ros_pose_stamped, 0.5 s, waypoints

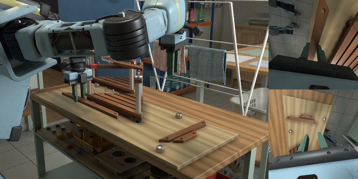R 441 -456 269, 0 0 -100, -91 -41 0, 31. L 345 -16 83, 0 0 -100, 100 2 0, 25. Base. Camera -313 -1144 510, 62 73 -29, 76 -65 0
right_pose: {position: {x: 0.4406, y: -0.4558, z: 0.2688}, orientation: {x: -0.839, y: 0.544, z: 0.001, w: 0.001}}
right_gripper: {position: 0.0314}
left_pose: {position: {x: 0.3452, y: -0.0162, z: 0.0825}, orientation: {x: 0.701, y: 0.713, z: -0.001, w: 0.003}}
left_gripper: {position: 0.0253}
base: {forward: 0.0000, left: 0.0000, turn_left: 0.000}

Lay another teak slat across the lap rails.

right_pose: {position: {x: 0.4405, y: -0.4558, z: 0.2690}, orientation: {x: -0.839, y: 0.544, z: 0.001, w: 0.001}}
left_pose: {position: {x: 0.4044, y: -0.0153, z: 0.2066}, orientation: {x: 0.698, y: 0.716, z: -0.001, w: 0.004}}
left_gripper: {position: 0.0004}
base: {forward: 0.0000, left: -0.0001, turn_left: 0.000}
